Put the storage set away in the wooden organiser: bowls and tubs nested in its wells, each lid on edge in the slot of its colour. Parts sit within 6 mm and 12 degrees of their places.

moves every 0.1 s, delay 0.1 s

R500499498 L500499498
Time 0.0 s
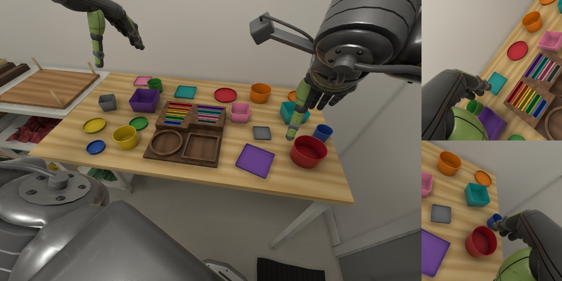C548 R549559322500600500554501584096t515488623i521606624m504606625r487607622l472604602e603516259 L450545361499600500446499416096t515512623i521394624m504394625r487393622l472396602e391530290 E534549

B501503502
L501498499 B504509508
B509519517
B513529526
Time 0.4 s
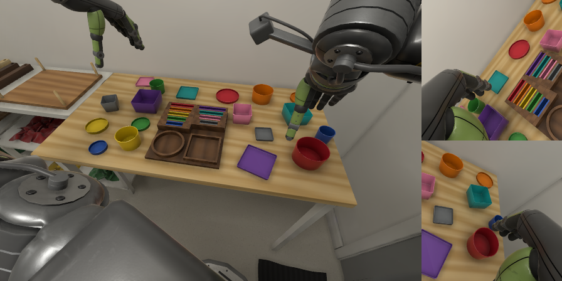C548 R549559322499600500554500584096t515488623i521606624m504606625r487607622l472604602e603516259 L449545362499600500446500416096t515512623i521394624m504394625r487393622l472396602e391530291 E534549

R498500504 B516538533
B519545539
B521550544
B522554547
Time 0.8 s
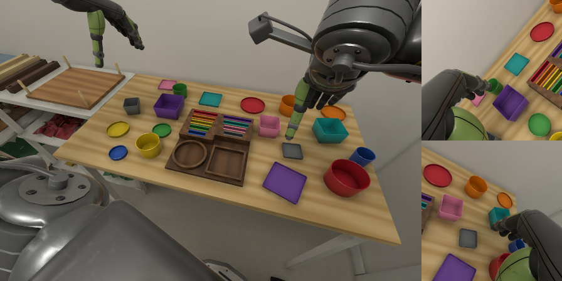C548 R549559322500600500554501584096t515488623i521606624m504606625r487607622l472604602e604516256 L449545362499600500446499416096t515512623i521394624m504394625r487393622l472396602e393530290 E534549

B523556549
B523557549
B522555548
B521552545
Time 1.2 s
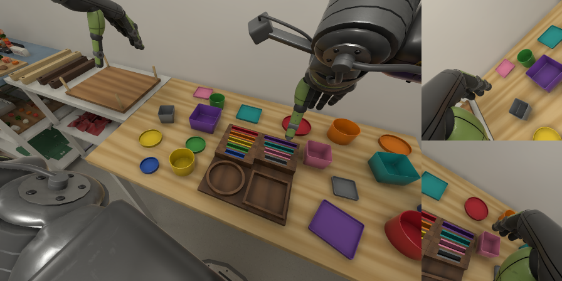C548 R549559321500600499554501584096t515488623i521606624m504606625r487607622l472604602e605516255 L449546361499600499446499416096t515512623i521394624m504394625r487393622l472396602e394530289 E534549

B520547541
B517540536
B514532529
B510524521
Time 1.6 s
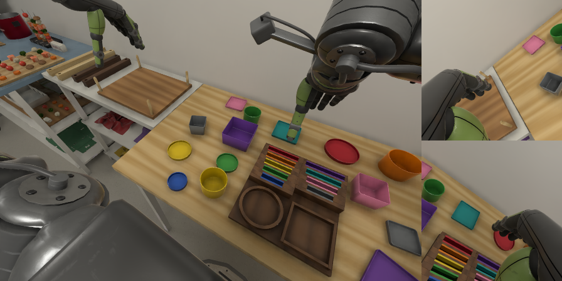C548 R550559321500600499554501584096t515488623i521606624m504606625r487607622l472604602e605516255 L450546361500600499446499416096t515512623i521394624m504394625r487393622l472396602e394529289 E534549

B507515513
L501498497
hold
hold
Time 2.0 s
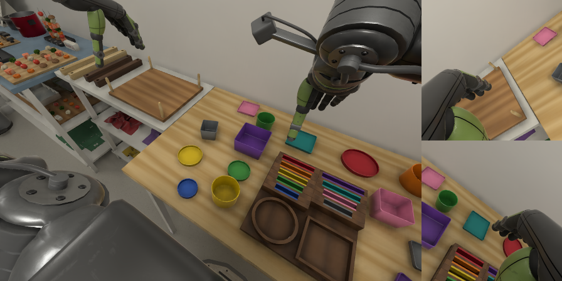C548 R550559321500600499554501584096t515488623i521606624m504606625r487607622l472604602e604516258 L450545361500600499446499416096t515512623i521394624m504394625r487393622l472396602e392529289 E534549

hold
hold
hold
hold
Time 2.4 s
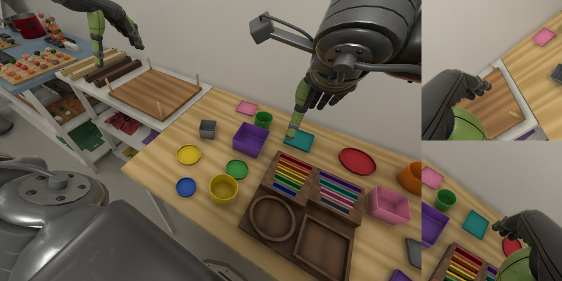C548 R549559322500600499554501584096t515488623i521606624m504606625r487607622l472604602e603516260 L449545361499600500446499416096t515512623i521394624m504394625r487393622l472396602e391530291 E534549

hold
hold
hold
E497501
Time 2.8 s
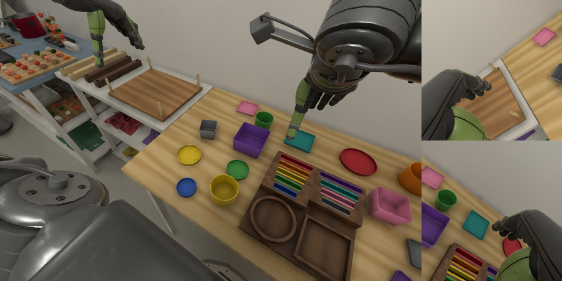C548 R549559321500600499554501584096t515488623i521606624m504606625r487607622l472604602e603516259 L450545361499600500446499416096t515512623i521394624m504394625r487393622l472396602e391530290 E534549

E479507
E448518
E416529
E395537
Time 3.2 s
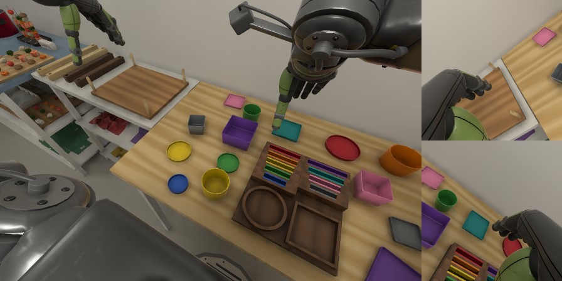C550 R538558327500600499543501590096t515488623i521606624m504606625r487607622l472604602e599515271 L434545354499600499456499410096t515512623i521394624m504394625r487393622l472396602e385529277 E527551

E394537
E412531
E445519
hold
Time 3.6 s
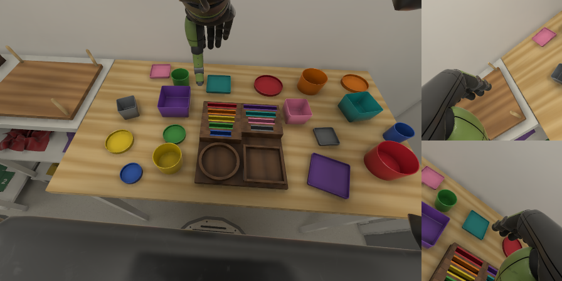C559 R496555334500600499502501600096t515488623i521606624m504606625r487607622l472604602e574512308 L390542317500600499497499400096t515512623i521394624m504394625r487393622l472396602e376526226 E503560

hold
hold
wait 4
Rt500496499i500505498m500502499r500501500
Rt498488494i500514493m500509495r500506497l500502498
